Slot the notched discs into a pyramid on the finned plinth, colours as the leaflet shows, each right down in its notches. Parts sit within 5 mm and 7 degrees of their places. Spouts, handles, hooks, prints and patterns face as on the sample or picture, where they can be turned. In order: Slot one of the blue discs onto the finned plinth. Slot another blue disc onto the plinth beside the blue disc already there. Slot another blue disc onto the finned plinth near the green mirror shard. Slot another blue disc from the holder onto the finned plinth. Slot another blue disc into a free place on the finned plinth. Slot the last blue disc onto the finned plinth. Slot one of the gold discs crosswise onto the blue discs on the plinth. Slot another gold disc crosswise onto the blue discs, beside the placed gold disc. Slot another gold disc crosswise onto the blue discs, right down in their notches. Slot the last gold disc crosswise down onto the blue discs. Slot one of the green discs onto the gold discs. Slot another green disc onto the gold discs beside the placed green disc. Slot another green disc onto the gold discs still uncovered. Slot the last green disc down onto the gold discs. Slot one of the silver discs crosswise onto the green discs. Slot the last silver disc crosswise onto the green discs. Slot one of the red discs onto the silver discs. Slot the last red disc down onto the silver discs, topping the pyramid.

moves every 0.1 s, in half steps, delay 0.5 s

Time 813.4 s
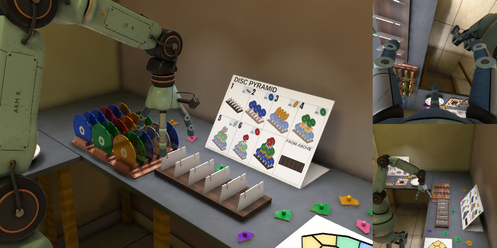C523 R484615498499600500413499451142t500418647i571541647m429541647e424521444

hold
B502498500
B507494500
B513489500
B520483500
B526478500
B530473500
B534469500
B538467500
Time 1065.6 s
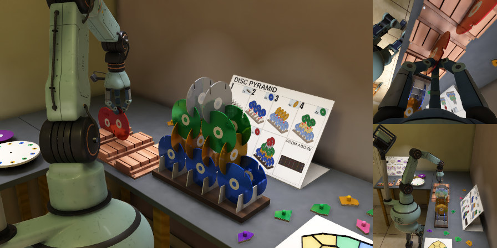C523 R440628599499600499573502569000t500492646i505504645m494504646e425525524

R562422455
R562424455
R564428455
R568430452
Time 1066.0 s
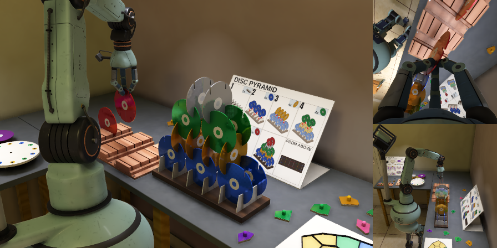C523 R451606591498600499572502569000t500492646i505504645m494504646e425521513

R568430450
R570432448498500498500
R572436448
R572438448
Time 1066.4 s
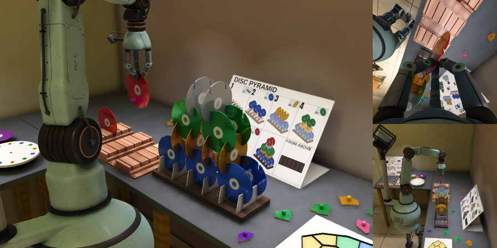C523 R465590581498600499572502569000t500492646i505504645m494504646e425519506

R572440448
R574440448496500498500
R576442448
R578446445
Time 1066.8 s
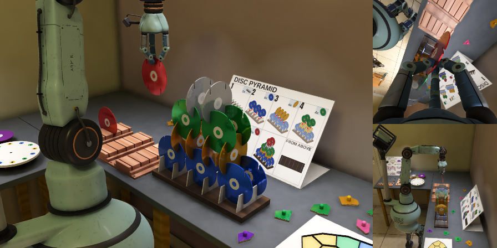C523 R478577571498600499572502569000t500492646i505504645m494504646e425518504

R578448443
R578450443
R578456445498498500500
R572468450
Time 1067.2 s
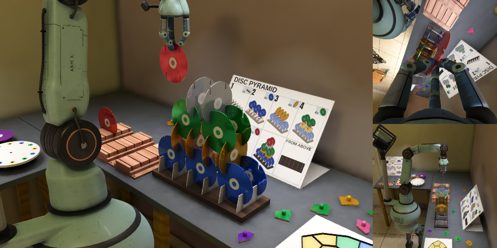C523 R494563559499600498572502569000t500492646i505504645m494504646e431519505

R564480455
R547496466
R532510477
R517520489
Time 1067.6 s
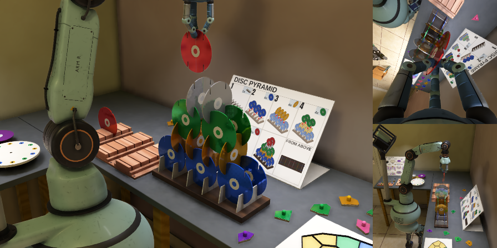C523 R511552547499600498572503570000t500492646i505504645m494504646e442520508

R506524496
R500518500
R498510500
hold
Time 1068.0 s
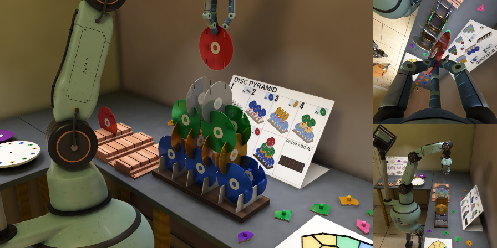C523 R523551539499600498571503570000t500492646i505504645m494504646e451522508

hold
R500500502
hold
hold
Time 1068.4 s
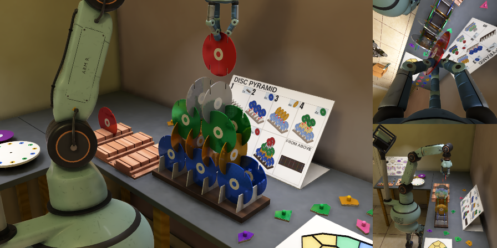C523 R523555538499600497571503570000t500492646i505504645m494504646e449522507

hold
R502508496502504502500
R502514494504508504500
R502522496504508504500
R500526498504504502500
R500526498
R500520498t500516491i481488486m519488485
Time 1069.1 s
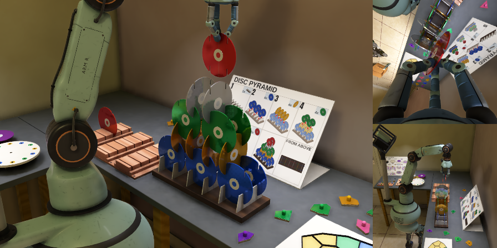C523 R523555538498600498572503569000t500492646i505504645m494504646e449522507

R500514500t500506497i493496496m507496496
R500512500t500499500i501500500m499500500
R502514500t500498500i502501500m498501500
R504520498t500498500
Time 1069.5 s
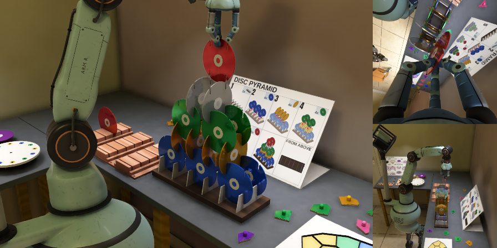C523 R523561538497600501575502566000t500492646i505504645m494504646e448521506

R502530500
R500542500498500498500
R498556500
R498562500500500498500
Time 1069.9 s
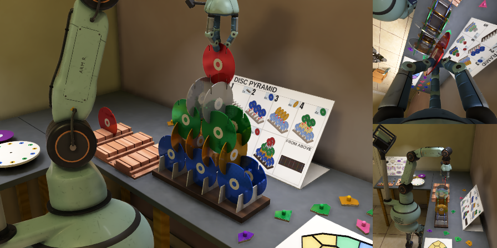C523 R523562538497600501575502567002t500490646i506506646m493505646e447521506

R500554500500500498500
R500538500t500505500i498497501m499499500
R500522500500500498500
R500510500t500499500
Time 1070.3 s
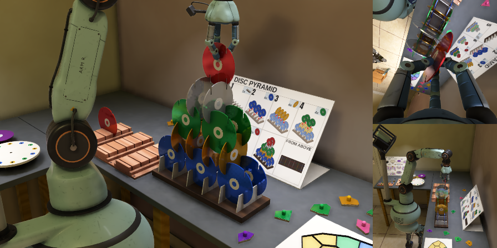C523 R523570538497600500575502566005t500489646i507506646m492506646e445520506

R500504500t500504498i497496497m504497498
Rt500513493i486490490m514491491
Rt500521488i478486482m523486483
Rt500523486i475484479m524485481
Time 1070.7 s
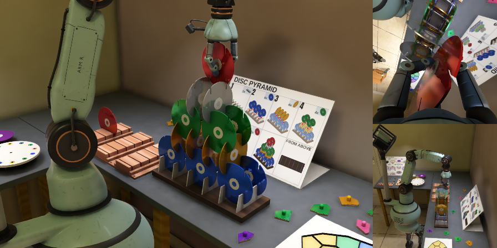C523 R523580538498600500575502566004t500490647i507506646m491506646e444520506

R500500500t500522486m524485481
Ri476484479
hold
R502502500500500504500
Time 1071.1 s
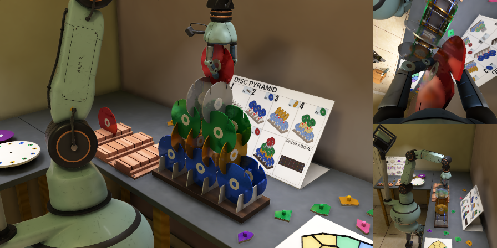C523 R523581538499600500575501566000t500491647i505505646m493505645e443520506

R502504498503500510500
R504508498503500510500
R504512498503500508500
R502516500500500506500
R500520500
R498522500
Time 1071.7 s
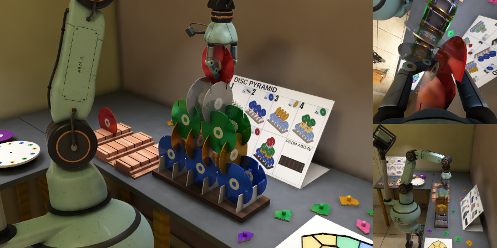C523 R523581538496600501575503566000t500492646i505505646m494505645e445520506

R498520500500500502500m523485481
hold
R498518502
hold
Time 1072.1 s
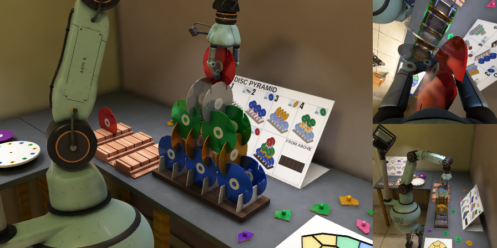C523 R524583538492600502575505567000t500492646i504505645m494505645e448521507

hold
R498520502
R496522502
R496526502
R496528502
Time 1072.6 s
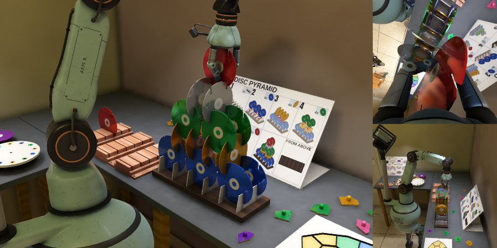C523 R524583538492600502574505567000t500492646i504505645m494505645e448521507

R498530502
R500528502
R500530500
hold
R500522500
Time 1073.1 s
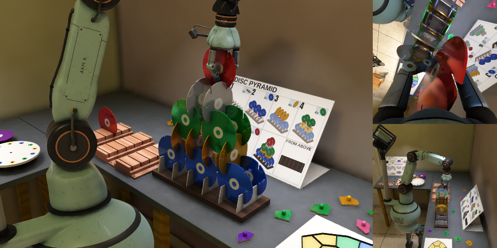C523 R524585538492600502574505567000t500493646i504505645m495505645e448521507

hold
hold
R502524498
R502526498
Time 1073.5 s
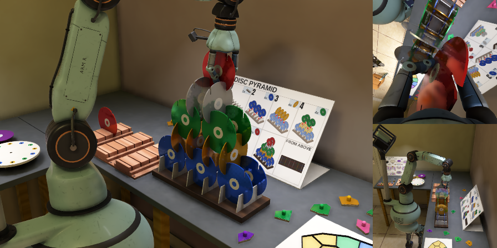C523 R523587538492600502574505567000t500493646i505505646m495505645e447521507

R502532498
R504534498
R502532498
R502532498
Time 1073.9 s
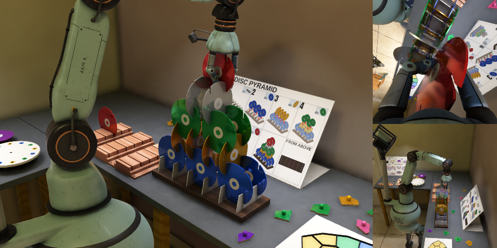C523 R523587538492600502575505566000t500493646i505505646m495505645e447521507

R504532496
hold
hold
R502524498t500511494i487491491m512492492
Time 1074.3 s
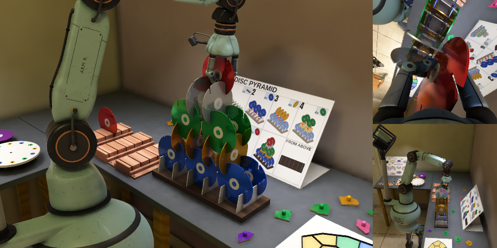C523 R523590538492600502575505566000t500493645i505505646m495505645e448521507

R504516498t500499500i499500500m501500500
R504512498t500498500i502501500m498501500
R502510498t500497500i503501500m497501500
R502506498
R502504500
R502502500m498500500
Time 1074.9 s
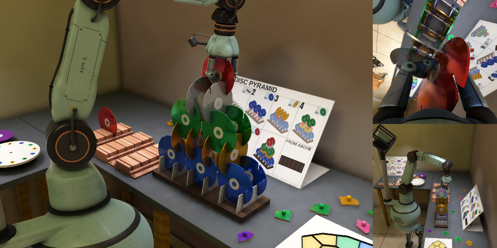C523 R523590538492600502574505567000t500493645i505506646m495506645e448521507

R500498502m498500500
R500492502
R500482500
R500466500m501499500
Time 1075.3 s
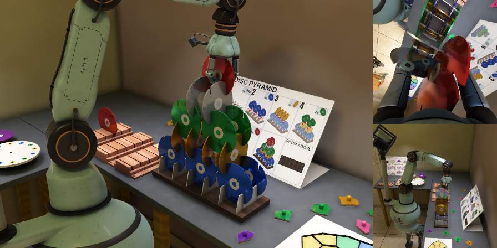C523 R524590538491600502574505567005t500489646i509507646m493507645e448521507

R500452500t500496500i504503500m497501501
R500436500t500495500i506502500m495501501
R500420500t500495501
R500416500m496501502
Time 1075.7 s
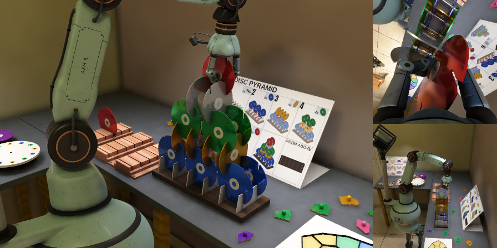C523 R524588538491600502575506566006t500489646i509507646m492507645e448521507

R498422502t500498501m497501501
R491438509t500499500i501500501
R481454518
R466476531
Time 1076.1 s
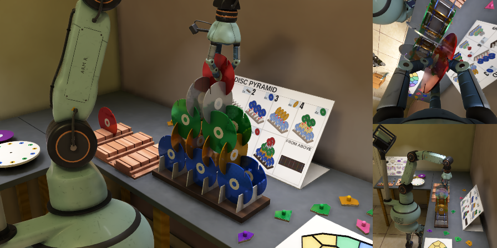C523 R524576538491600502574505567013t500485646i512509646m489508645e449521507

R451492544
R438508557
R431520566
R425532568
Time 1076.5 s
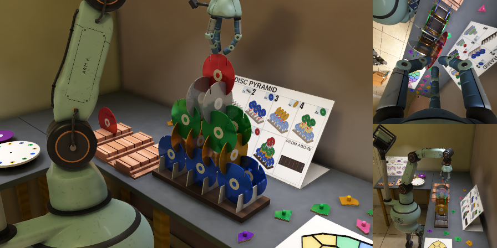C523 R523561539491600502574505567018t500483647i515509647m485509646e450522507

R425540568502500498500
R427542566
R429544566
R429548566
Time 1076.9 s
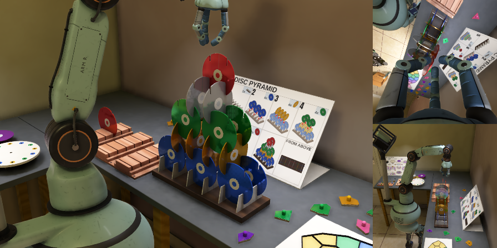C523 R509561552491600501574506567019t500483646i515509647m485509646e442520509

R431550564502498500500
R431550564
R431552564
R433554564502500500500
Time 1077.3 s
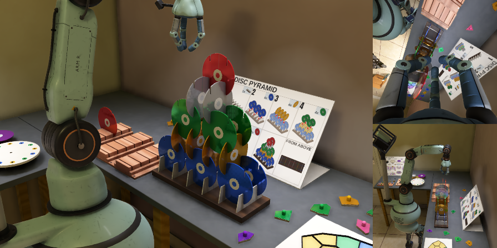C523 R495569565493600501574505567019t500483646i515509647m485509646e434519508

R438550557
R459532536
hold
hold
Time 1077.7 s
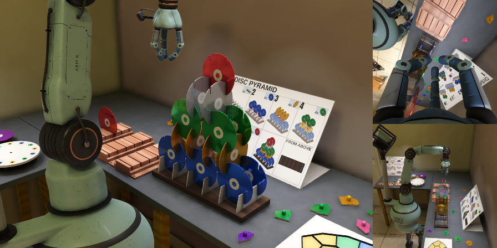C523 R478581580493600501574504567019t500483646i515509647m485509646e430520510

hold
hold
R500500502
R485512515
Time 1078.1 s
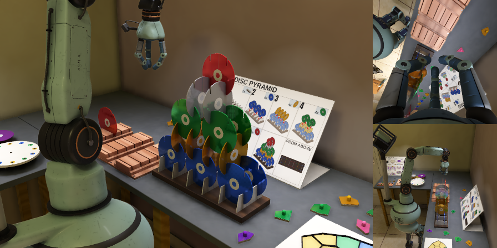C523 R469588588494600501574504567019t500483646i515509647m485509646e429520512

R457536540
R437554559500498498500
R431558564
R433558562
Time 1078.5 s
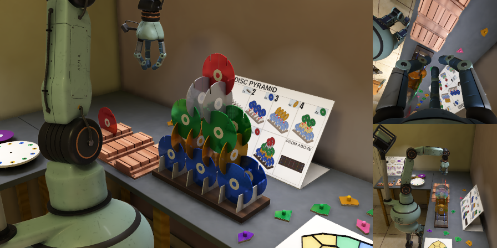C523 R469588589493600502574504567019t500483646i515509647m485509646e429520512

R435560562
R437560559
R435562562502498500500
R435562560
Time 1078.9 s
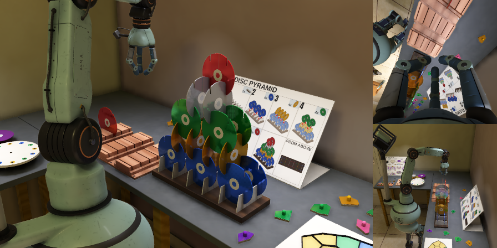C523 R457598599494600501574503568019t500483646i515509647m485509646e429522519

R435564558502500500500
R440562555
R446562551
R455554542
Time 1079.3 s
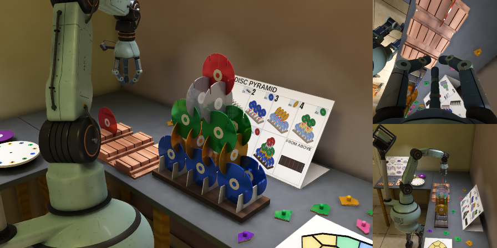C523 R443611612495600501573503568019t500483646i515509647m485509646e428527529

R464544531
R478536520502500500500
R487530511
R494520504
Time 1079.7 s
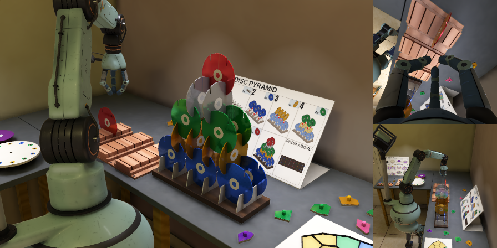C523 R430625624495600501573503568019t500483646i515509647m485509646e425535541

R500512502
R500506500
R500502500
hold
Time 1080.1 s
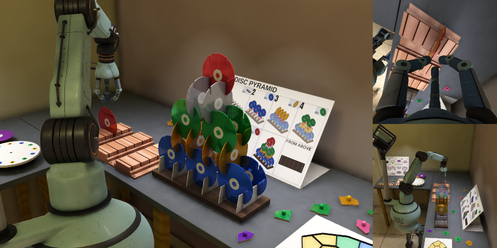C523 R424634629496600502573502568019t500483646i515509647m485509646e423540547

hold
R502510498502498504500
R504520496506496505500t500505500i495497499m504497500
R504530496504498506500
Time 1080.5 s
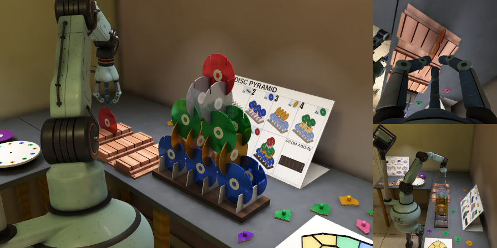C523 R424635629495600502573502568019t500483646i515509647m485509646e423540548

R502536498t500505500i495497500
R500532500t500505500i496497500m504498500
R498520500502500500500t500505500i496497500m504498500
R500510498t500505500i495497500m504498500
R500504498t500499500i495497500m500499500
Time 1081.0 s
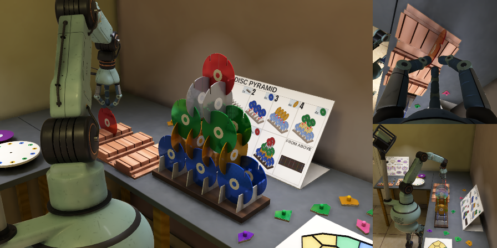C523 R424639629492600505572502569012t500486647i512507646m487507647e424540547

Rt500504498i495496497m505497497
Rt500513492i486490489m515491490
Rt500522487i479486481m524486482
Rt500523485i476484478m525485479
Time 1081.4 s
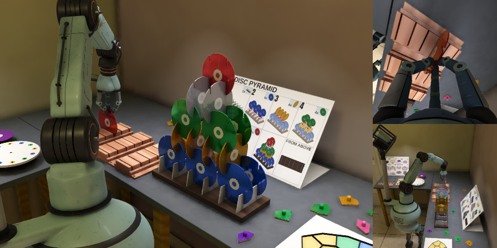C523 R424644629492600505572502569004t500490647i508506647m491506647e424541549

Rt500522486i477485480m524485480
hold
hold
R500492500i478484480
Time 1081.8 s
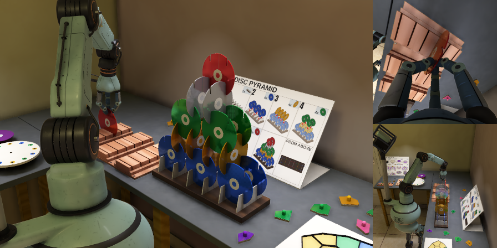C523 R424644629492600505572502569000t500491646i505504646m494504645e424541549

R500482500
R500464500
R502450500
R504436498
R507424491
R518416478
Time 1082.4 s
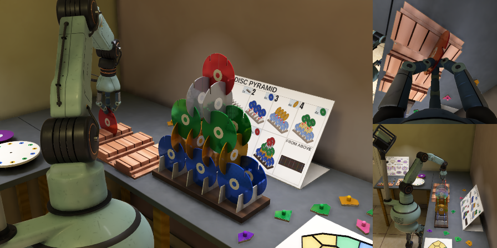C523 R424643629492600505572502569000t500492646i505504645m494504645e424541548

R531414463498500498500
R542416450
R550420444
R553428439496500498500
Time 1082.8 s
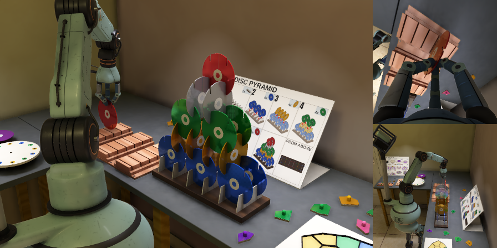C523 R425631628492600506572502569000t500492646i505504645m494504645e424536543

R555430437
R557432435
R559434431498498498500
R559438431496498498500
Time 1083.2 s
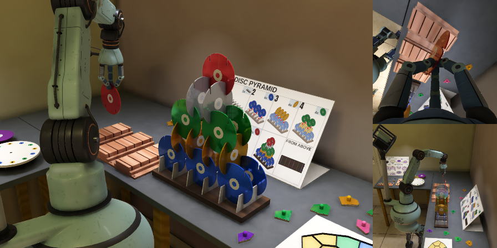C523 R432613620492600505572502569000t500492646i505504645m494504645e426528531

R559440431496500498500t499522486i479483480
R561442431
R561442431498500496500
R562444429496500496500
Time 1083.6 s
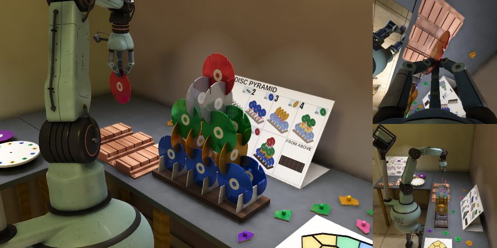C523 R445597606493600504572502569000t500492646i505504645m494504645e427522518

R562446429
R564448428
R564448426496500498500
R564450426
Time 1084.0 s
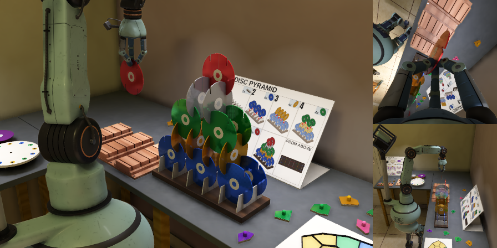C523 R458584590494600503572502570000t500492646i505504645m494504645e425519508

R566450426
R568452424498498496500
R568454422496498496500
R568456422
